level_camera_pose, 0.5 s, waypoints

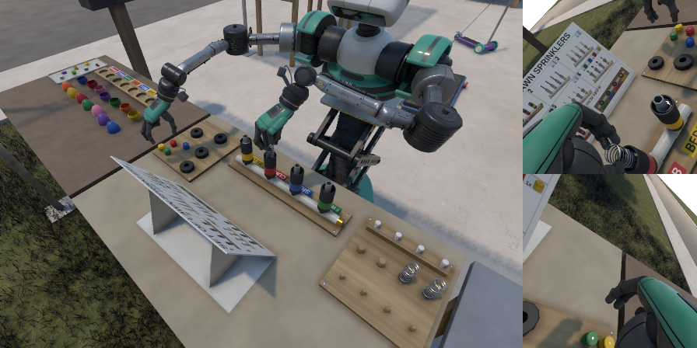R -379 593 752, -1 100 1, -82 0 -57, 68, tips 15 6 124, 24 88 126, 6 89 125, -10 40 66, -21 39 60. L 6 525 613, 2 100 0, 91 -2 41, 20, tips 15 -27 124, 24 -61 125, 6 -63 124, -10 -41 61, -22 -40 55. Base. Camera 699, -3 73 68, 100 3 0
R405648438499600501418500443068t500500500i500500500m500500500r500500500l500500500 L501631403502600500591498541020t500500500i500500500m500500500r500500500l500500500 B500500500

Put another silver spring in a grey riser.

Rm500501500l500500499 L501639403501600500591499541006t500494498i499503499m500503499r500501501 B500501500
